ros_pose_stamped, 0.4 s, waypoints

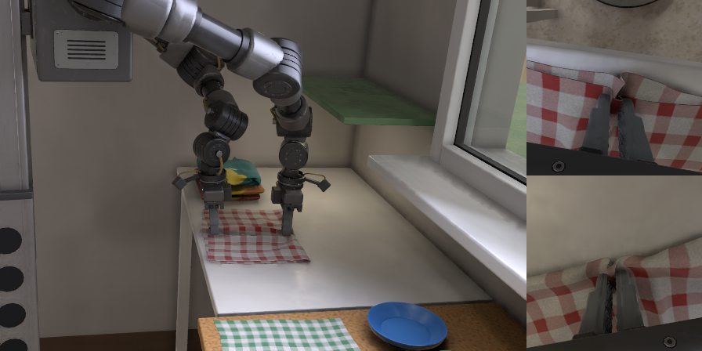R 541 -91 754, 0 0 -100, -25 -97 0, 6. L 363 -45 755, 8 -3 -100, 25 97 -1, 10. Base. Camera -91 -1375 1386, 38 87 -32, 93 -37 8
right_pose: {position: {x: 0.5413, y: -0.0912, z: 0.7542}, orientation: {x: 0.992, y: -0.126, z: 0.000, w: 0.001}}
right_gripper: {position: 0.0064}
left_pose: {position: {x: 0.3633, y: -0.0451, z: 0.7551}, orientation: {x: 0.126, y: 0.991, z: -0.009, w: 0.042}}
left_gripper: {position: 0.0101}
base: {forward: 0.0000, left: 0.0000, turn_left: 0.000}

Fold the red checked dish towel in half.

right_pose: {position: {x: 0.5403, y: -0.0949, z: 0.7898}, orientation: {x: 0.989, y: -0.148, z: 0.000, w: 0.001}}
right_gripper: {position: 0.0005}
left_pose: {position: {x: 0.3633, y: -0.0391, z: 0.7898}, orientation: {x: 0.149, y: 0.988, z: -0.008, w: 0.041}}
left_gripper: {position: 0.0050}
base: {forward: 0.0000, left: 0.0000, turn_left: -0.001}
